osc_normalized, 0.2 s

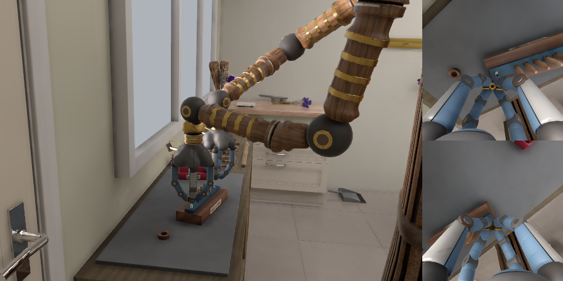R 616 -93 104, 0 0 -100, -96 -28 0, 14, tips 0 -17 178, 16 1 178, -1 17 178, -17 -1 178. L 592 149 106, 0 0 -100, 50 -87 0, 14, tips 0 17 178, 17 0 178, 0 -17 178, -16 0 178. Base. Camera 68 1138 568, 41 -88 -24, -90 -43 3

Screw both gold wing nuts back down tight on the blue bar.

[-0.003, 0.072, -0.011, 0.002, 0.014, 0.408, 1.00, 0.000, 0.000, 0.000, 0.000, 0.000, 0.000, 0.000, 0.000, 0.000, 0.000, 0.000, 0.000, 0.043, -0.053, -0.016, 0.001, 0.010, 0.482, 1.00, 0.000, 0.000, 0.000, -0.002, 0.008, 0.004, 0.000, 0.000, 0.000, 0.000, 0.000, 0.000, 0.000, 0.000, 0.000]
